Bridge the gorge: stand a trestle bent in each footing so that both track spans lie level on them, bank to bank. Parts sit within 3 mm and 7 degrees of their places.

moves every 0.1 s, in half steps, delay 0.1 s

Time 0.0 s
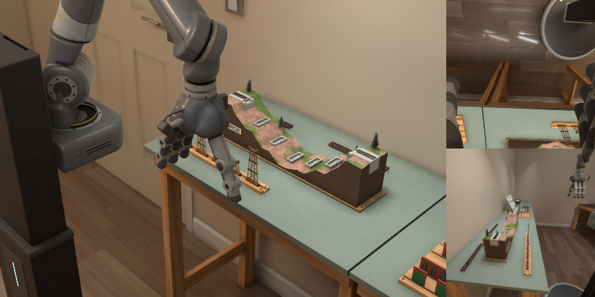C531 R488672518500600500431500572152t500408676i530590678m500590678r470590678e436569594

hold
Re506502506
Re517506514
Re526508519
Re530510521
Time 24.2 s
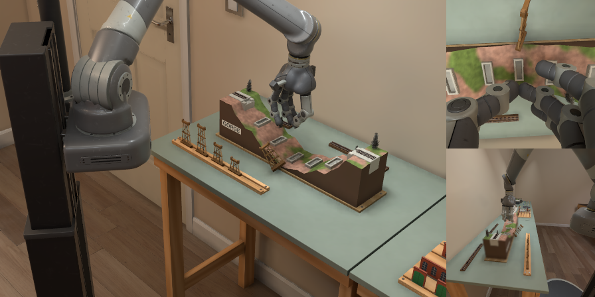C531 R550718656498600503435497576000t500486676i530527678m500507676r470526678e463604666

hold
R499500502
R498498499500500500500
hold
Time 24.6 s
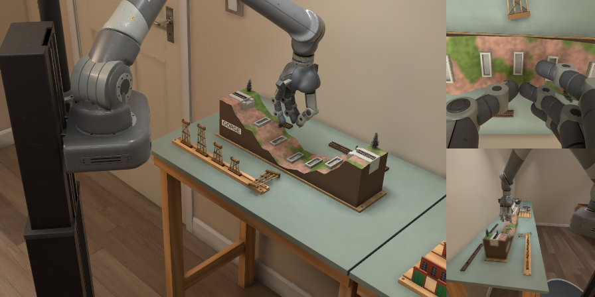C531 R552718658497600502431497573000t500485676i530527678m500508677r470526678e466603663

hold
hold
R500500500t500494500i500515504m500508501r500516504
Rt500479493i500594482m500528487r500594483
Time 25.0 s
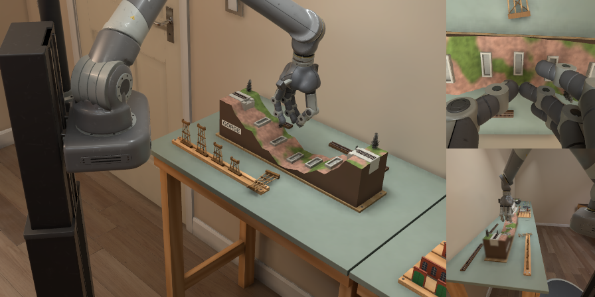C531 R552718658497600502431497573002t500484676i530529679m500509677r470529679e466604663

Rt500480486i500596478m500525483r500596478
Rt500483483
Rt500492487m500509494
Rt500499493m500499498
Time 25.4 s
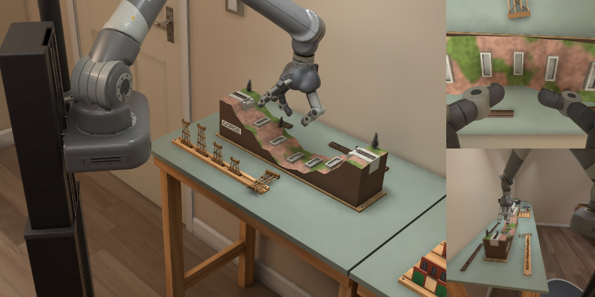C531 R552718658497600502431497573042t500467663i530621660m500532661r470621660e466604663

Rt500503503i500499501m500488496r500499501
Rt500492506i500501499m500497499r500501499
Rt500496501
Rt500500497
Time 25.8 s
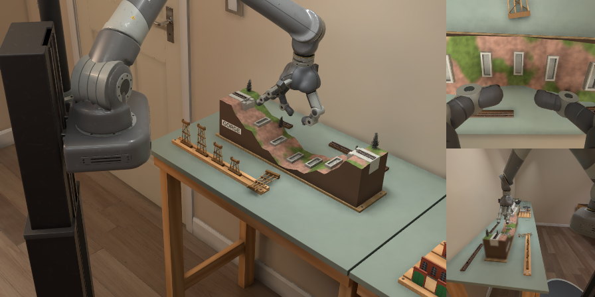C531 R552718658497600502431497573041t500464663i530624658m500528659r470624657e466604663

Rt500502496i500499500m500497499r500499500
Rt500508496i500494505m500486495r500494505
Rt500502499i500501500m500501501r500501500
hold
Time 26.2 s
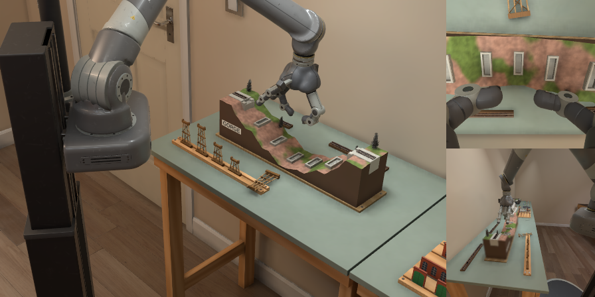C531 R552718658497600502431497573030t500469658i530621660m500522657r470622659e466604663

hold
hold
Rt500499500
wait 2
R491486491t500498500m500502500e495478484
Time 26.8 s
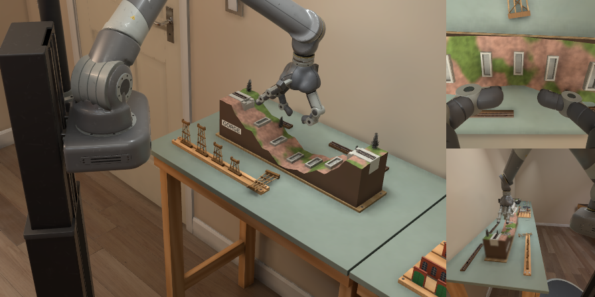C531 R552718658497600502431497573039t500467658i530624657m500530660r470625657e466604663

R481478476e495456463
R460500448500500504500e507446442
R440532426499498511500e523446426
R433550418497498514500e534456423
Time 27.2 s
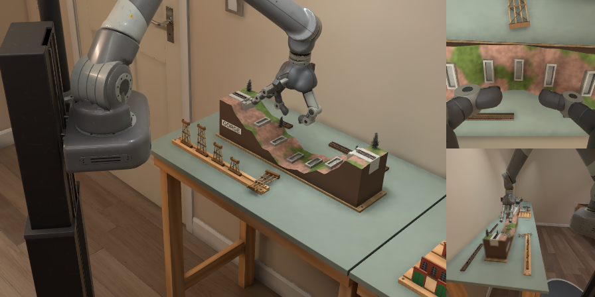C531 R545718650495600502431495573043t500466658i530624657m500532660r470625657e468593651

R433556418497498514500e538472432
R436562421497498514500e541488443
R440566426498500512500e548502451
R456570444498500508500e552512460
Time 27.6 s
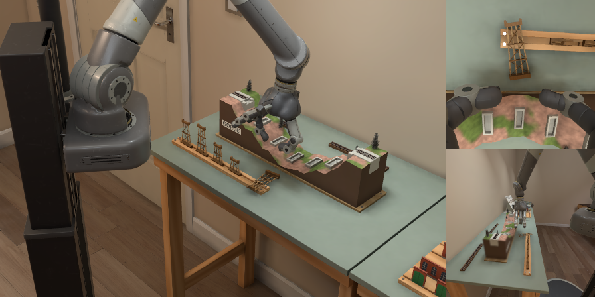C531 R532729634486599500431490572043t500466658i530624657m500532660r470625657e474589640

R469570465499500506500e551520469
R485558482e544522478
R496540495e528520490
R500520500e513510498
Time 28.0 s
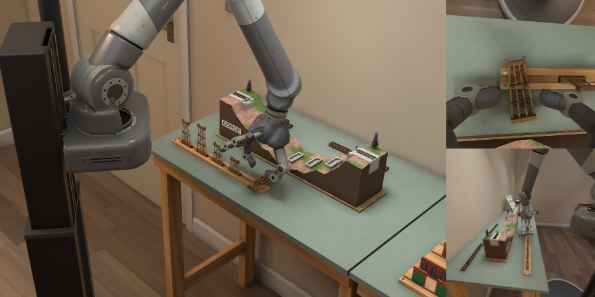C531 R525745625481598499431487572043t500466658i530624657m500532660r470625657e486594633

hold
hold
hold
R498516499503498499500e514506487
